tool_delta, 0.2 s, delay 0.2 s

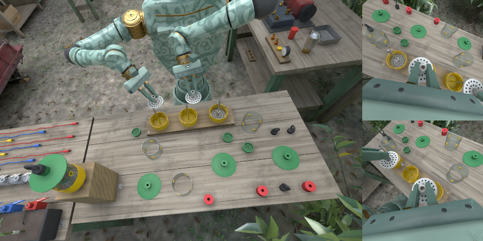R -189 550 448, 53 77 -37, -58 0 -82, 17. L -19 549 460, 17 77 -62, -97 0 -25, 17. Base. Camera 1581, -11 86 50, 99 12 0

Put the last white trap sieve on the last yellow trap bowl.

R499527508500500500496 L505538514499500500496 B500500500
